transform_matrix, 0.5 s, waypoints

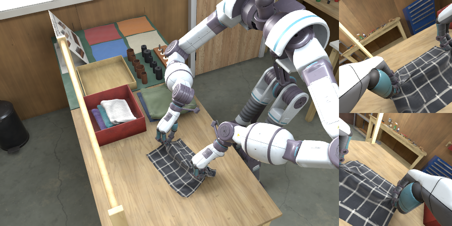R 585 82 70, 4 5 -100, 95 32 5, 0, tips 23 51 151, 31 69 154, 6 67 153. L 515 311 70, 5 -3 -100, -97 -22 -4, 0, tips 21 -49 153, 30 -60 154, 5 -61 154. Base. Camera 868 1005 1221, -22 -67 -71, -94 35 -4
right matrix: -0.324 0.945 0.040 0.585 0.946 0.322 0.047 0.082 0.032 0.053 -0.998 0.070; gripper: 0.000; thumb: 0.023 0.051 0.151; index: 0.031 0.069 0.154; middle: 0.006 0.067 0.153
left matrix: 0.223 -0.973 0.053 0.515 -0.974 -0.225 -0.028 0.311 0.039 -0.045 -0.998 0.070; gripper: 0.000; thumb: 0.021 -0.049 0.153; index: 0.030 -0.060 0.154; middle: 0.005 -0.061 0.154
base: 0.000 0.000 0.000

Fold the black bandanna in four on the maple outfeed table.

right matrix: -0.324 0.945 0.040 0.584 0.946 0.322 0.047 0.082 0.032 0.053 -0.998 0.123; thumb: 0.024 0.069 0.144; index: 0.029 0.055 0.148; middle: 0.007 0.063 0.150
left matrix: 0.223 -0.973 0.052 0.518 -0.974 -0.225 -0.028 0.310 0.039 -0.044 -0.998 0.123; thumb: 0.025 -0.077 0.142; index: 0.029 -0.044 0.146; middle: 0.007 -0.052 0.150
base: 0.000 0.000 0.001
